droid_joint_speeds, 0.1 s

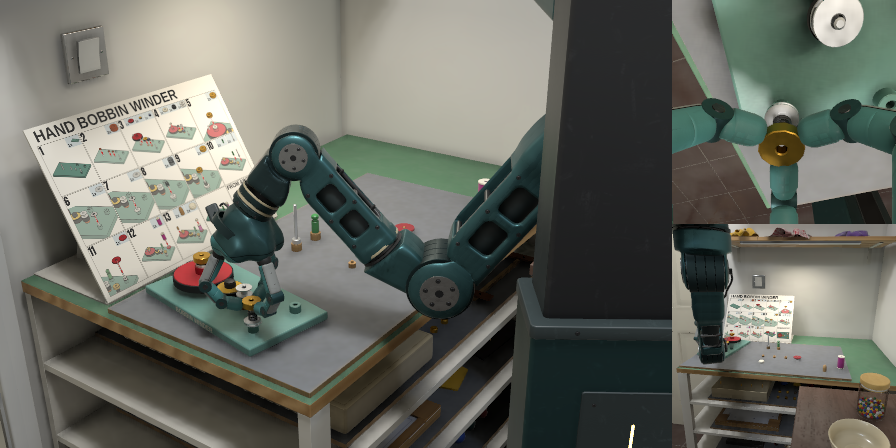R joints -84 29 111 11 -101 169, 107 458 60, 0 0 -100, 18 -98 0, 23, tips 0 -21 135, 16 9 135, -17 10 135. Torso joints 614. Base. Camera -954 266 664, 91 6 -40, 6 -100 -2

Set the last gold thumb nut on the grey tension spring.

[-0.01, 0.00, 0.00, -0.01, 0.00, 0.00, 0.84, 0.000, -0.050, 0.021, 0.046, 0.020, 0.014, -0.060, 0.040, 0.030, 0.000, 0.000, 0.000, 0.00]
